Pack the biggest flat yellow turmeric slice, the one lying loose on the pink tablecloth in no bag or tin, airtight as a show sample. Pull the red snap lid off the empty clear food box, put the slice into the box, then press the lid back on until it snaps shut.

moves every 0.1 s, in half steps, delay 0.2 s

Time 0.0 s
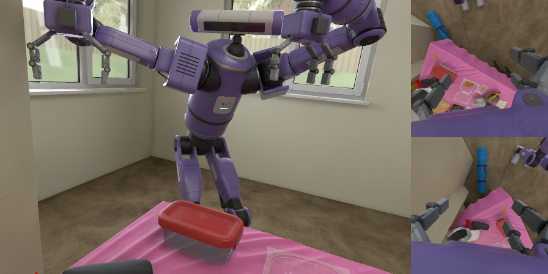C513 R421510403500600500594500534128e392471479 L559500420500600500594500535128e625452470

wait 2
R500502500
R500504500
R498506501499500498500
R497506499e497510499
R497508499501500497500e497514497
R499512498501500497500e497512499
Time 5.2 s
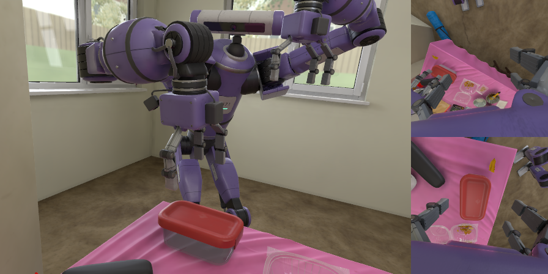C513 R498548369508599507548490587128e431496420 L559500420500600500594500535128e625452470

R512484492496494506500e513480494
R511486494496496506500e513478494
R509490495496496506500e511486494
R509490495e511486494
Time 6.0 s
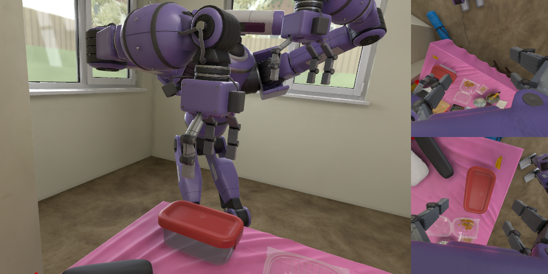C513 R503543366500600500543499590128e437489418 L559500420500600500594500535128e625452470

hold
R499504498 L499502498501498502484
R499522498 L502514487504492511500
R500542500 L505526475509484522500
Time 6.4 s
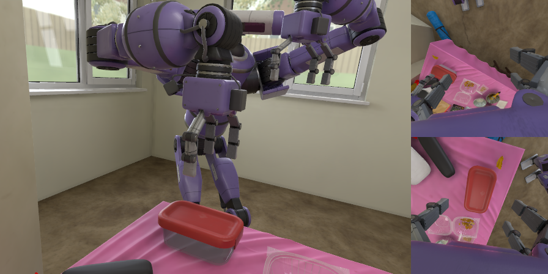C513 R503542366500600500542500591128e437489418 L559500420500600500594500535128e626452470

R500560500501500502500 L507532468510480526500
R497568499 L505532469511480528500
R496562499 L503532472511480528500
R497548499 L504530473510482526500
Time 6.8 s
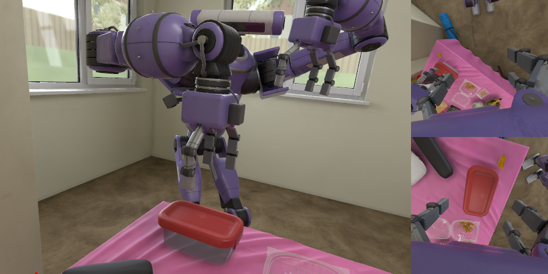C513 R503552366500600500542500591128e437494417 L560505415484599505588512546112e630460469

R499526498 L503520482506488517500
hold
hold
R499498503
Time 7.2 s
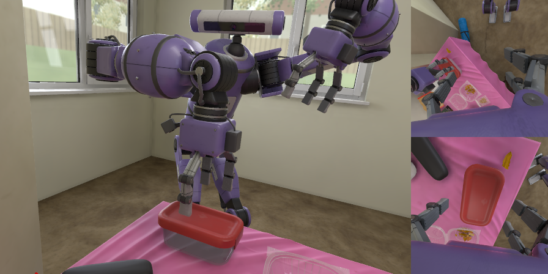C513 R502561365499600500542500591128e436497417 L561511410468594509580522556112e633466469

hold
hold
R500518500500500500486e500500500 L502514487506492511500
R500536500e500506500 L504526473511482522500
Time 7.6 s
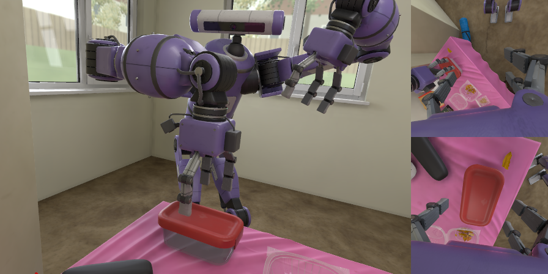C513 R502561366500600500542500591128e436496418 L561510410468594509580522556112e633466470

R501544497 L506534467513480527500
R501542497 L506534467512480530500
R500534500 L505532469509480529500e516542503
R499524503 L504530473510480526500e514536506
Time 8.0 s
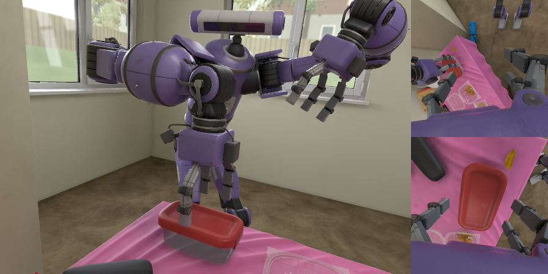C513 R502568365500600500542500591114e437499417 L561516405452587511568529567112e635475469

R499512503 L503518482507486517500
R500504500
hold
R500500500500500500470
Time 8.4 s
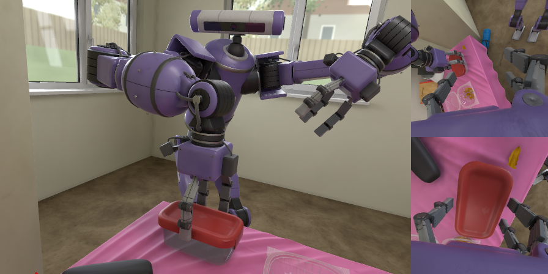C513 R502572366500600500542500591114e437500417 L562521400438578510555534576112e637480469

hold
hold
hold
hold
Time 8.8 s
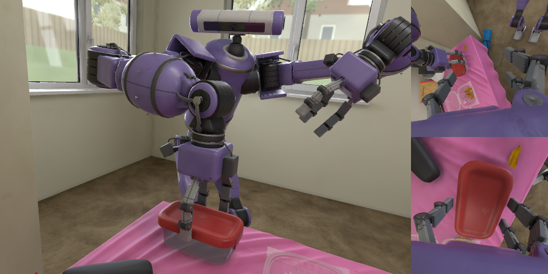C513 R502572366500600500542500591106e437500417 L562521400438578510555534576112e637480469

hold
hold
hold
R500488500 L502514487504492511500
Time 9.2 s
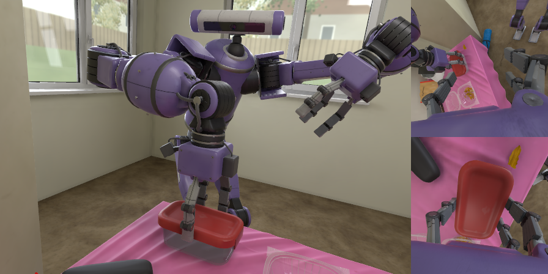C513 R502572366500600500542500591096e437500417 L562521400438578510555534576112e637480469

R500474500 L504528473509484522500
R500462500 L507534468511480528500
R500456500 L505530469512478530500
R500448500500498500500 L503532470512480530500
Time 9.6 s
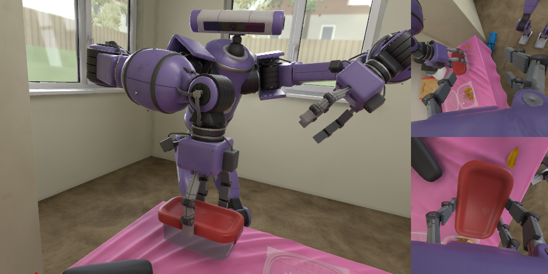C513 R502568366500600500542500591096e436498417 L563525395428569507543536583112e638487469

R500442500500494500500 L505532469511480528500
R502440499502486499500 L504532467511478528500
R504438499502478499500 L505532469511478528500
R510438497500476500500 L505532469511480528500
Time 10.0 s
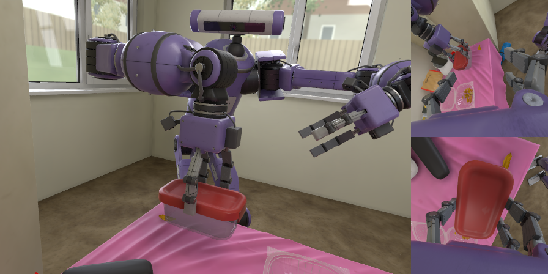C513 R503556366500600500537500593096e436494418 L564532388414551500521535591112e639498470

R516442497501476502500 L507530468511480528500
R528448495501474502500e527482487 L506530467511480528500
R540454493500474500500e535482485 L506532467511478528500e493550504
R548464493498474501500 L505532469511478528500e493548504
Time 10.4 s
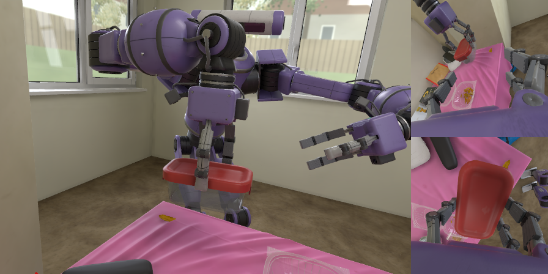C513 R506543365500600501519499598096e440490416 L565539381406533490500529596112e638510470

R554474493498474501500 L507532468511478528500
R558486492500474500500 L507534468510480526500
R561492489500474500500 L508530466510480526500
R561498489500474500500 L507530468510480526500
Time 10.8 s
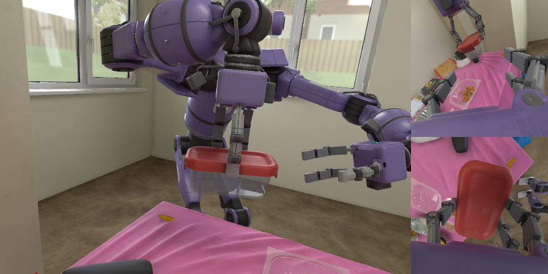C513 R518537363499600500499500600096e450489411 L566546374404514477480519596112e635521471

R560500491500474500500 L506528473510480524500
R561500493498474501500 L503516484505488515500
R561500495497476499500e553496489 L500506494502496506500
R565500498499478498500e556494490 L500498500
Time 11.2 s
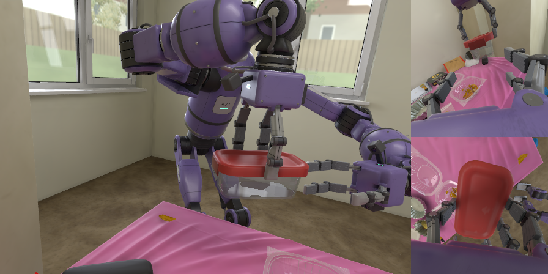C513 R531537361499600500479499598096e463490408 L568552369406500466466508594112e632531471

R566498504500482500500
R568502510498490501500
R567500512
R560502516 L500500500
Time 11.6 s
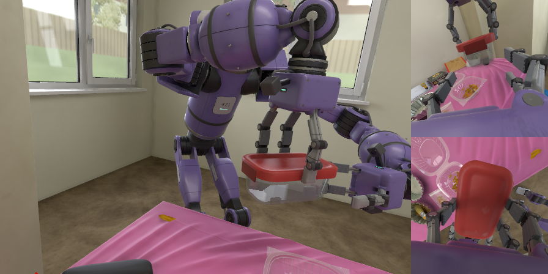C513 R545537362499600500466500594096e476490406 L568551369406500466466507594112e632531472

R552500517
R543500516
R536500514
R526500510
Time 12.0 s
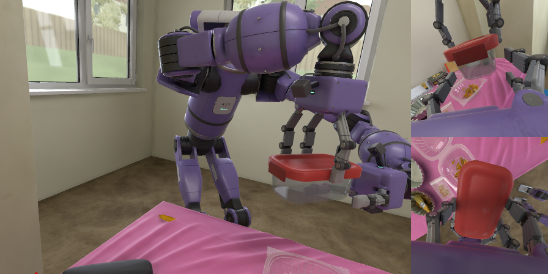C513 R558537365499600499466500594096e485490406 L568551369406500466466508594112e632531471

R520500508
R509500503
hold
R500500500
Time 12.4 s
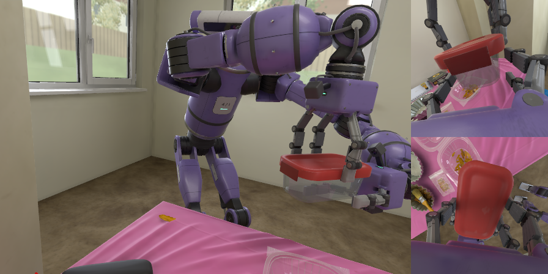C513 R561538367499600499466500594096e489491406 L568551369406500466466508594112e632531471

L500500500500500500460
L500500500500500500460
L500500500500500500460
L500500500500500500460
L500500500500500500464
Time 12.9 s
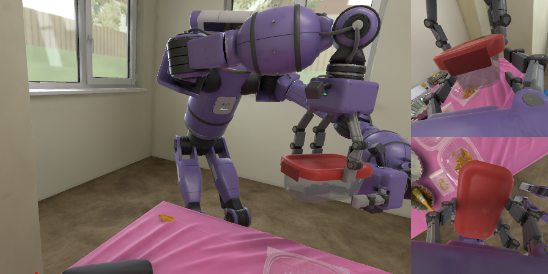C513 R561538367499600499466500594096e489491406 L568551369406500466466508594098e632531471

hold
hold
hold
hold
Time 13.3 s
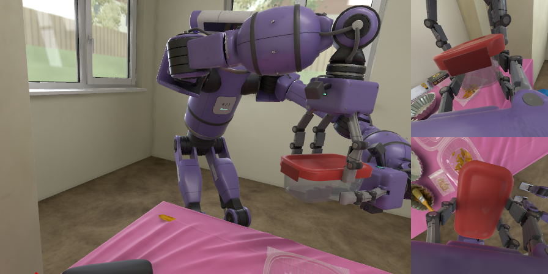C513 R561538367499600499466500594096e489491406 L568551369406500466466508594074e632531471

hold
R500494500
R500490500
R500484500
R502482499
R502476499
R503470501e501480502
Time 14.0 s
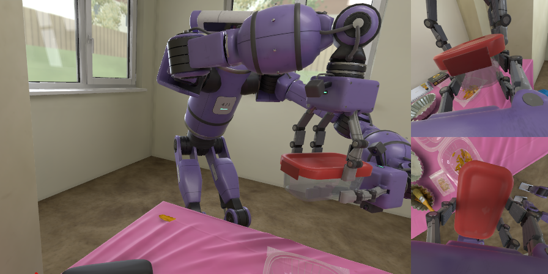C513 R561536367498600499466500594096e489490406 L567550369406499466466508594074e632531471

R501464502e501476502
R498466501
R498486501
hold
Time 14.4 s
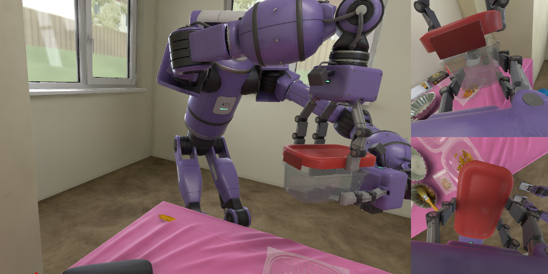C513 R562530367499600499466501594096e490486407 L568552369406500466466508594074e631530471

hold
hold
R477500499
R451500499
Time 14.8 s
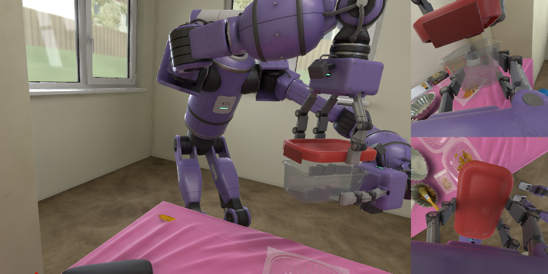C513 R562529367499600499466500594096e490486407 L568552369406500466466507594074e631530471

R427500496502506499500
R413500497502512499500
R401500498502522499500e406498507
R394500498503528501500
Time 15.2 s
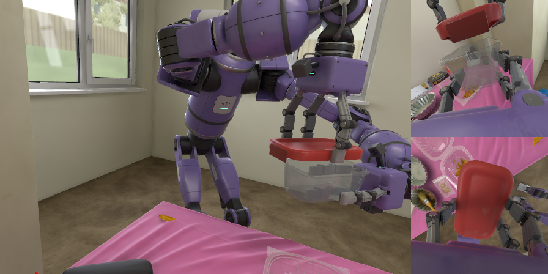C513 R550529366499600499469500595096e476487406 L568551369406500466466508594074e631530471

R392500497501532502500
R390502498501532502500
R391502499502532499500
R394508498502532499500
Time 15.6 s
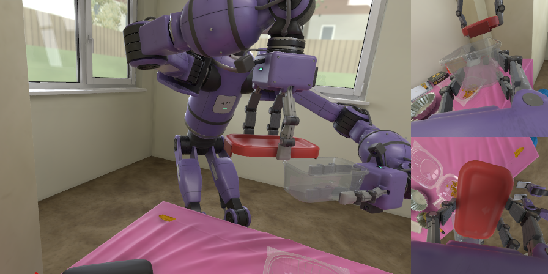C513 R527529366499600499490501599096e455486410 L568552369406500466466508594074e631530471

R409534498501532502500e431498528
R432566499501532502500
R462592500501532502500
R487602498500532500500
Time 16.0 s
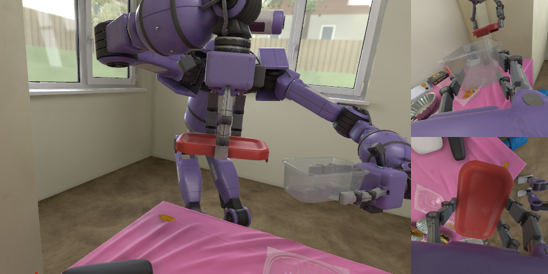C513 R506535366499600500514500599096e439487417 L567552369406500466466508594074e631531471

R498608501500530500500
R500608500500528500500
R500604500500518500500e500536500
R500598500e504534499
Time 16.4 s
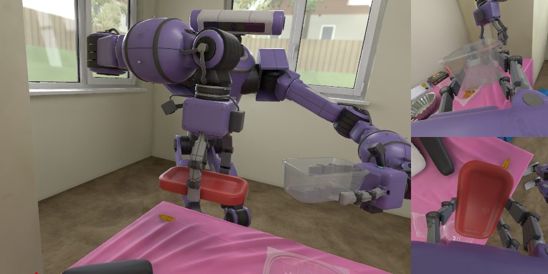C513 R502557365499600501537500593096e437496417 L568551369406500466466508594074e631530471

R501584502e506530498
R500570500
R500550500
R500534500
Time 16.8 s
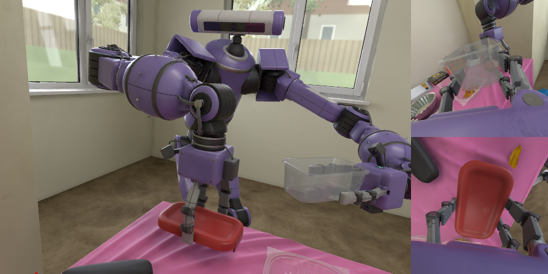C513 R503577365499600501542500591096e438503417 L568551369406500466466508594074e631530471

R500516500
hold
hold
hold
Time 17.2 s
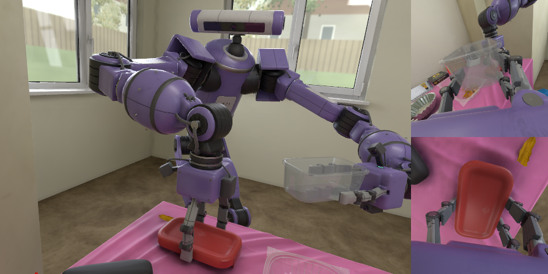C513 R503583365501600500542500591097e438505417 L568551369406500466466508594074e631531471

R499506503501500504519
hold
hold
hold
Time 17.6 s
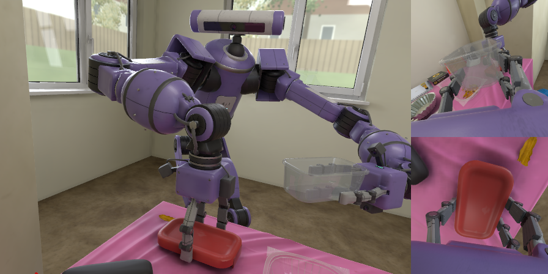C513 R503583365501600499542500591096e437505417 L568551369406500466466508594074e631531471

hold
R500498500
R500488500
R500470500
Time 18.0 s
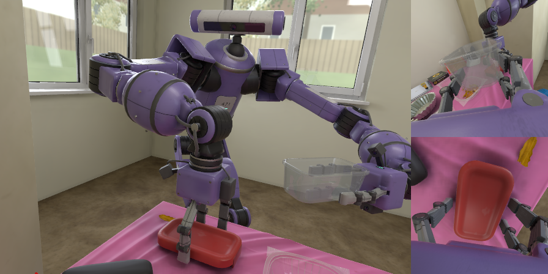C513 R502584365500600500542500591116e438505417 L568551369406500466466508594074e631531471

R500450500500494500500
R499434503500486500500
R490424509500478500460
R476422524500472500460
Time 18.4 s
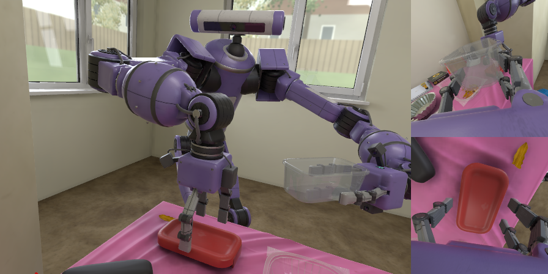C513 R502574366499600500538500593116e437501417 L568551369406500466466508594074e631531471

R460436540502468499460
R447460557502468499500
R437484566502468499500e432456551
R434500570501468502460
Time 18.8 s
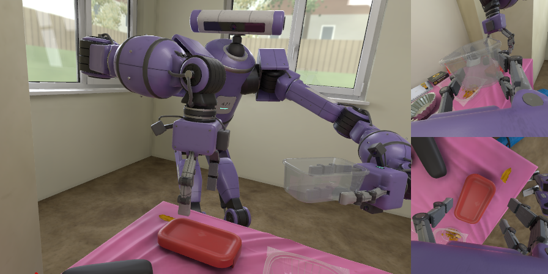C513 R495560374500600500516500599105e427493424 L568551369406500466466508594074e631531471

R441514563500470500460
R450532554502474499468
R465542536504480499500
R483544518503488501500
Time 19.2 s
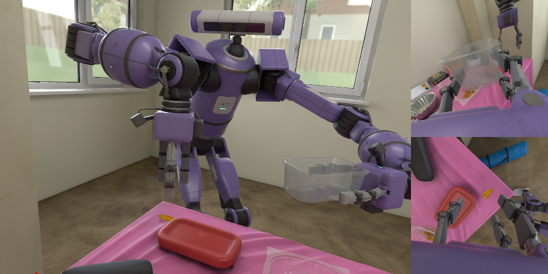C513 R482563387500600499493501600067e414485435 L568551369406500466466508594074e632531471

R494532506501494502500
R499514503500498500500
hold
hold
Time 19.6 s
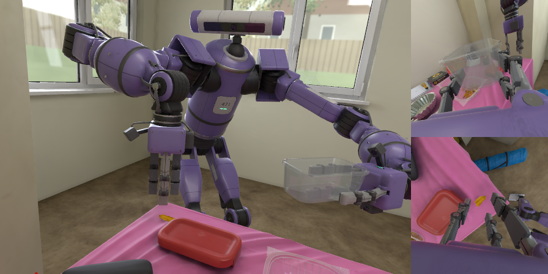C513 R480570390500600500487500599043e413486437 L568552369406500466466508594074e632531471

hold
R500524500500506500491
R498546501500512500500
R498558501503510501500
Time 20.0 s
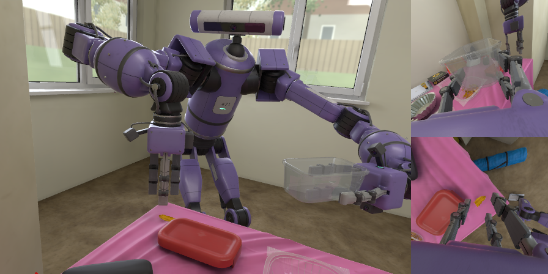C513 R480571390500600500489500599043e413487437 L568551369406500466466508594074e632531471

R498554501
R500542500501500502500
R500528500501500502500
R501516502
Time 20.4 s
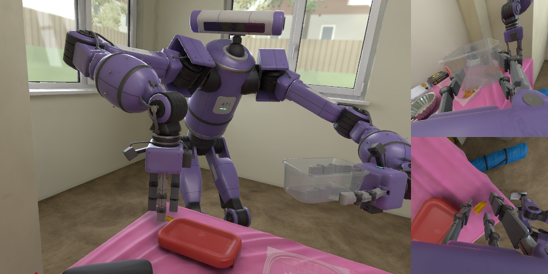C513 R479583390499600501493499600034e415492434 L568552369406500466466508594074e632531471

R501516504503500501483
hold
hold
hold
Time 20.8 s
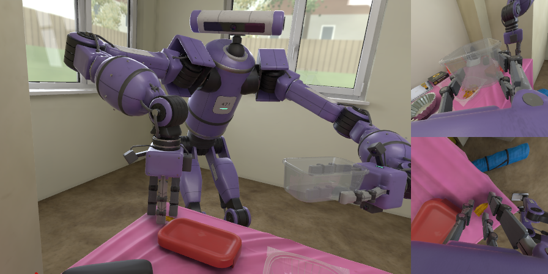C513 R479583389498600500494500600019e415493434 L568552369406500466466508594074e631531471

hold
hold
R501512508503500501495
hold
hold
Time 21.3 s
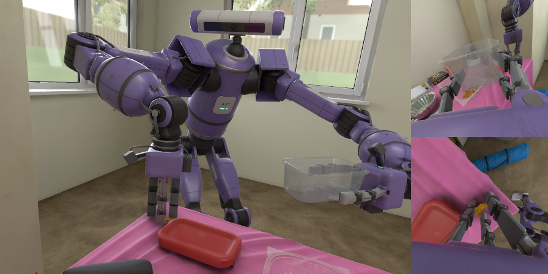C513 R479583389498600500494500600019e415493434 L568551369406500466466508594074e631531471

hold
hold
hold
hold
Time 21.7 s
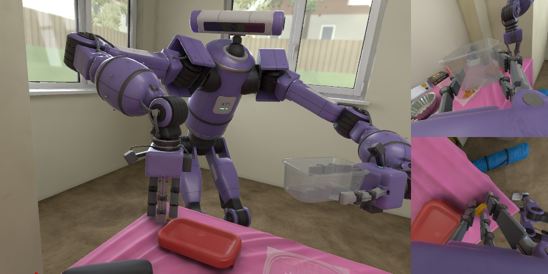C513 R479583389498600500494500600015e415493434 L568551369406500466466508594074e632531471

hold
R499510511503498501518
R500506513501498502500
R499506515
R499506515
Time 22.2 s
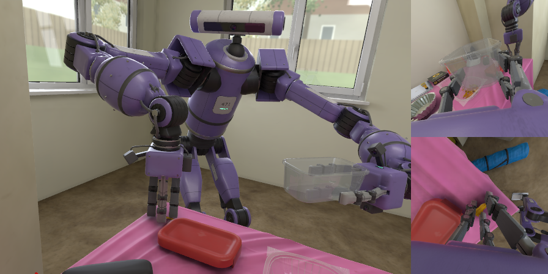C513 R479583390498600500494500600019e415492434 L568552369406500466466508594074e632531471

R498506513500500500500
R498508513500500500500
R499508511
hold
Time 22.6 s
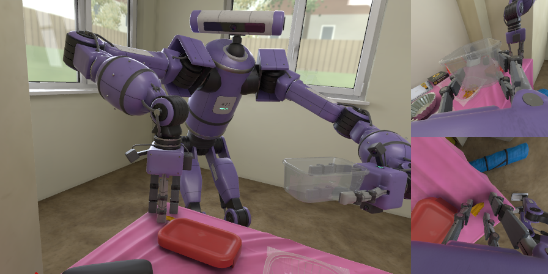C513 R479583392498600499494501600033e414491435 L568551369406500466466508594074e632531471

hold
hold
hold
R500508506
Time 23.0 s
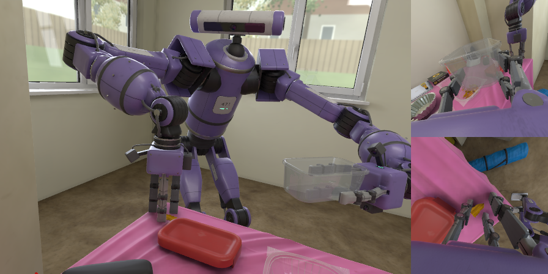C513 R479583393498600499494501600033e414491435 L568551369406500466466508594074e632531471

R501510508498500501490
R501510508500500500490
R501510504501500502485
hold
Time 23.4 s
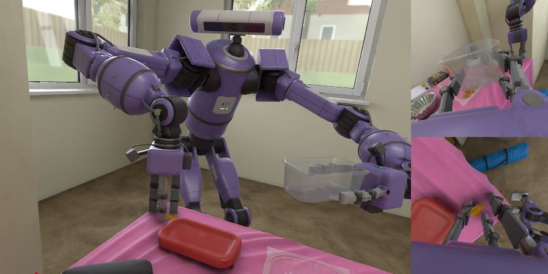C513 R479584394499600499494501600030e413491436 L568551369406500466466508594074e632531471

hold
hold
hold
hold
